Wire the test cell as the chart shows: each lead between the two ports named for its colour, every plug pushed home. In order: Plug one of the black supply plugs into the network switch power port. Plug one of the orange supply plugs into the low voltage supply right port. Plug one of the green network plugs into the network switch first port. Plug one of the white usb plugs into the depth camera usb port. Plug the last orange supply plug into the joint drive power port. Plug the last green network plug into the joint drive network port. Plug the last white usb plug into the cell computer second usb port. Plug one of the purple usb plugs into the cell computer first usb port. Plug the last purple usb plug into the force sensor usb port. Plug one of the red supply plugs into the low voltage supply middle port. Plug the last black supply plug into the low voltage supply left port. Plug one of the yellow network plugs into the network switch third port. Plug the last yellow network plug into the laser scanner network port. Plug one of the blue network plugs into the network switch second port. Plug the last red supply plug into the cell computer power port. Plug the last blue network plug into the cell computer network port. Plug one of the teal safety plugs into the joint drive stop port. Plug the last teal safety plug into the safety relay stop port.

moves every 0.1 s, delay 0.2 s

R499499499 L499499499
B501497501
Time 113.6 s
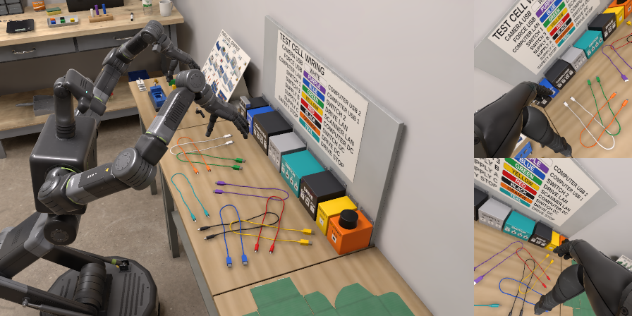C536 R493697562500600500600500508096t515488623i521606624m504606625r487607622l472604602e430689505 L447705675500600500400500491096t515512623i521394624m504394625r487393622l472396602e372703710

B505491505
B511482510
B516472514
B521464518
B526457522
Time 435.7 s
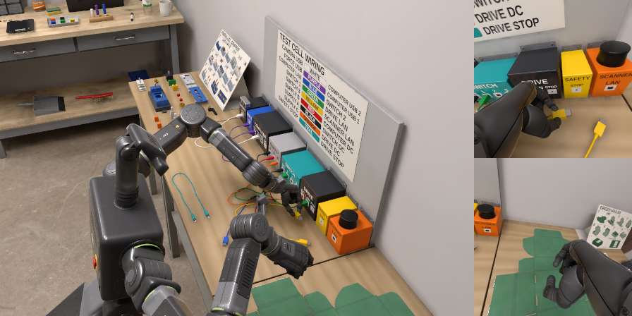C536 R537730453504597526599500484008t518530607i518564608m507543574r490541566l478539560e486713375 L552774552529589466425499434002t514465624i518440626m506455563r490457556l478459551e461709603

L481492512500480500500t505475490i502526488e499488496
L485494514500479501500t506471487i504530486
L488497515500479501500t505467484i507532483
L491497515500480501500t504471487i506529486l500499500
L491498515500480501500t503472488i505527487m500500499
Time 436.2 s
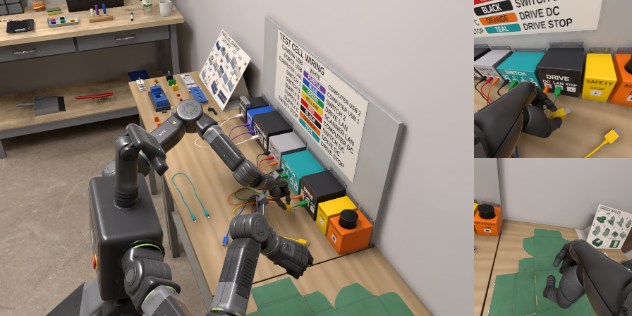C536 R537730453504597526599500484008t518530607i518564608m507543574r490541566l478539560e486713375 L544770558538590478450500413002t517465624i516441625m506455563r490457556l478459551e461705601

L491497515500480501500t502480493i504520492r500499499l500499499
L490497515500479501500t501481493i503519493e505496492
L491497516500479501500e505496492
L491497515500480501500i502520492l501501500e506498492
L491498516500480500500e504500495
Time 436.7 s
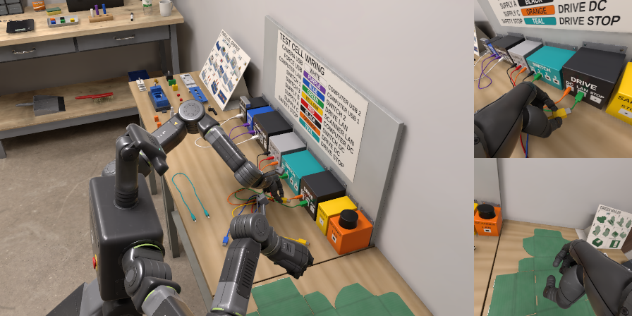C536 R537730453504597526599500484008t518530607i518564608m507543574r490541566l478539560e486713375 L540769565542590491482499402003t517465624i516440626m506455562r490456555l478457550e463703598

L491497515500480500500
L491498515500479501500
L492497515499479501500
L495499517499479500500
L499502519500480500500
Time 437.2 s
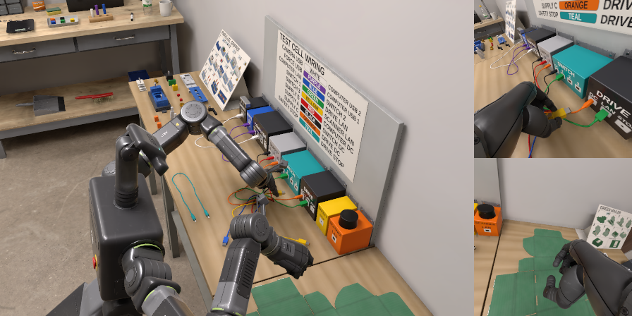C536 R537730453504597526599500484008t518530607i518564608m507543574r490541566l478539560e486713375 L536768573542591506517499402002t517465624i516440626m506455562r490456555l478458550e465704596

L504506519500481500500
L509509519500483500500e512510489
L514512518499487500500e512512489
L518514515500492500500e512513488
L517514510t501479492i504522491m500500501r500500501e511513489
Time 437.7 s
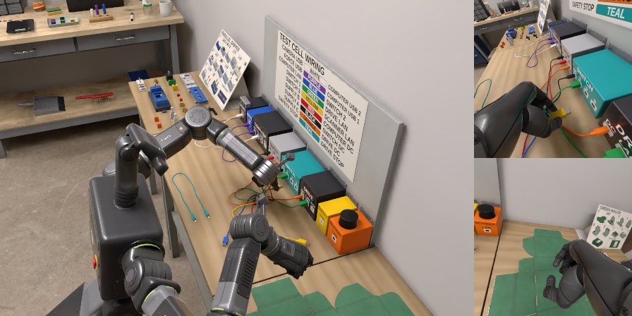C536 R537730453504597526599500484008t518530607i518564608m507543574r490541566l478539560e486713375 L538771583538591518547498412002t517465624i516440626m506455562r490456555l478458550e470709592

L513512506t502475490i505526488
L508507504t502476491i503525489
Lt503481493i500520491
L500500501i503520492
hold
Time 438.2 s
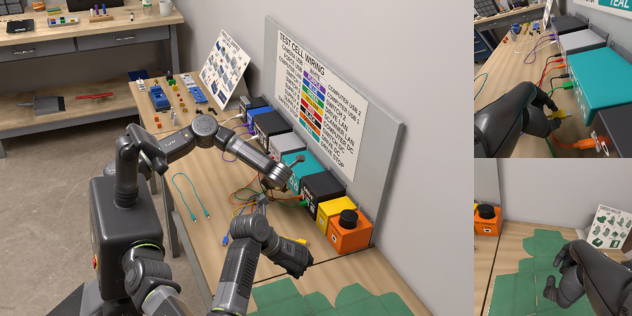C536 R537730453504597526599500484008t518530607i518564608m507543574r490541566l478539560e486713375 L545777587536591520552498414002t515465624i516441625m506455563r490456556l478458550e473713589

hold
hold
hold
hold
hold
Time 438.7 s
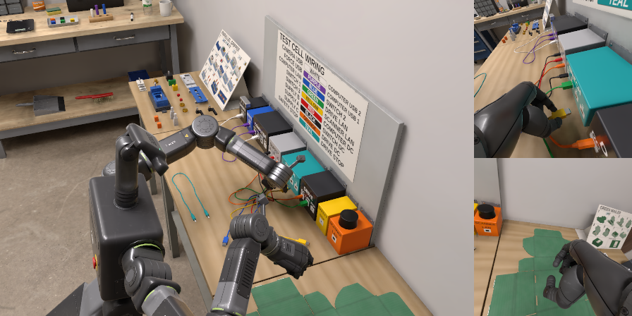C536 R537730453504597526599500484008t518530607i518564608m507543574r490541566l478539560e486713375 L545777587537591520551498414003t516466624i515441625m506455563r490456556l478458550e474713589

hold
L499499501501502499500
L498499501503505498500
L497499501505510496500
L496499501506513495500
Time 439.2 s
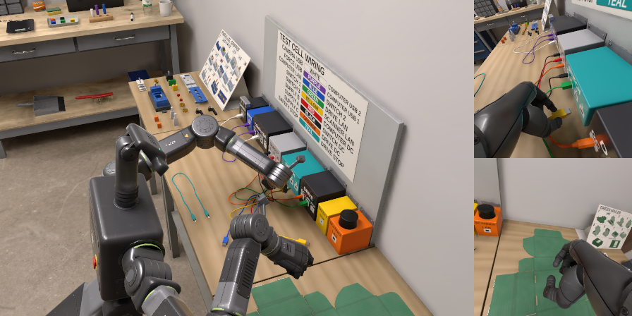C536 R537730453504597526599500484008t518530607i518564608m507543574r490541566l478539560e486713375 L545777587538590520549499413003t517466624i516441625m506455563r490456556l478458550e473713589

L497500501505512496500t501480493
L497500501504509497500
hold
hold
L499499500500500499500
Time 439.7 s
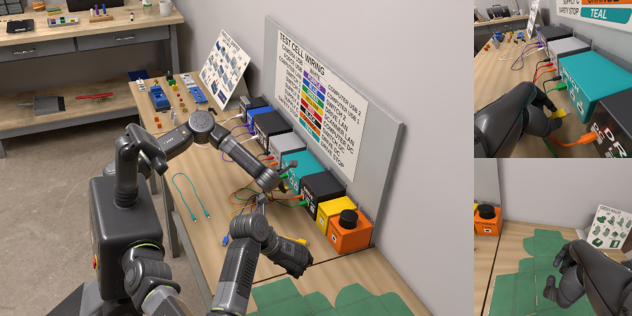C536 R537730453504597526599500484008t518530607i518564608m507543574r490541566l478539560e486713375 L545777587547586520534503406003t517466624i516441625m506455563r490456556l478458550e470711594

hold
hold
L502499502500501499500
L505500504t500480493
L509502505500501497500
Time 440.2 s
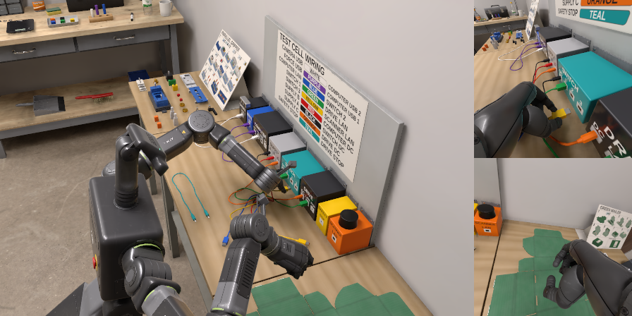C536 R537730453504597526599500484008t518530607i518564608m507543574r490541566l478539560e486713375 L545777587548586520534503406003t516466624i516441625m506455563r490456556l478458550e470711594

L511502505500502497500e503502497
L510501505e502501497
L508499504500501498500e502500497
L505499502
L503500502
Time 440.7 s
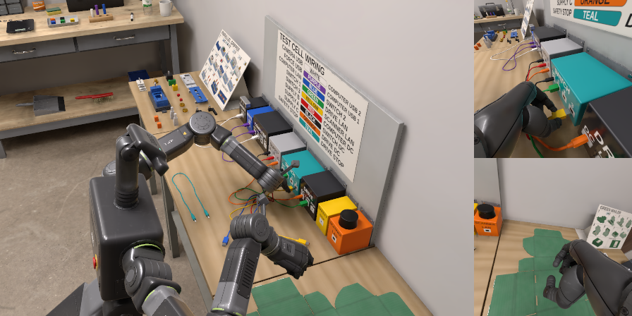C536 R537730453504597526599500484008t518530607i518564608m507543574r490541566l478539560e486713375 L550778589551584519532502405003t515466624i516441625m506455563r490456556l478458550e471712593

Lt503478491i504521491
Lt504474489i505525489
Lt506470487i506529486
Lt507467485i507533483
Lt507464482i507536480
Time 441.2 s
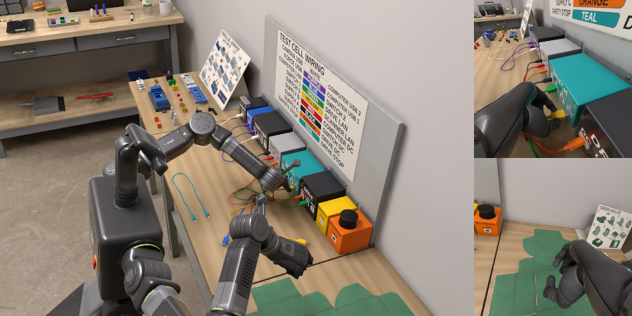C536 R537730453504597526599500484008t518530607i518564608m507543574r490541566l478539560e486713375 L551778589551584519532502405002t513465624i516441625m506455563r490456556l478458550e471713593

L500499500t508461479i508539477
L499499499
L496499498i508539477
L492498497
L487497497t507464481i507537479
L485496496t507471487i506530486m500499499r499500499l500499500
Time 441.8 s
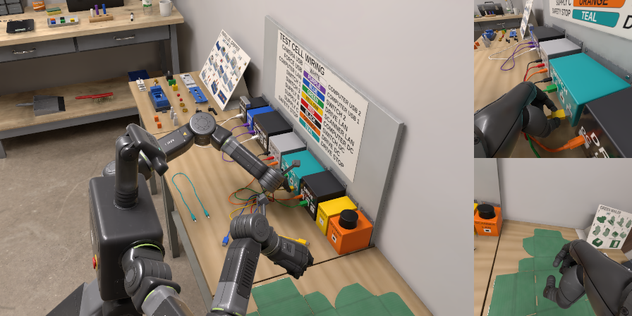C536 R538730453504597526599500484008t518530607i518564608m507543574r490541566l478539560e486713375 L550778589552584519532502405001t513464624i516441625m506455563r490456556l478458550e471712593

L486497497t506479492i504522491m500499498l500499499
L490498497t505481493i503520492m500500499l500499500
L494498498
Lt502481493m500500501l500501501
hold
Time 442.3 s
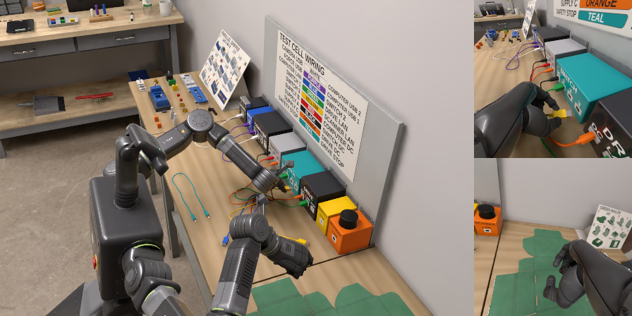C536 R537730453504597526599500484008t518530607i518564608m507543574r490541566l478539560e486713375 L545777587552583519532502405002t515465624i518440626m506455561r489456555l478457550e469711595

hold
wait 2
L498499501
hold
L498499501
hold
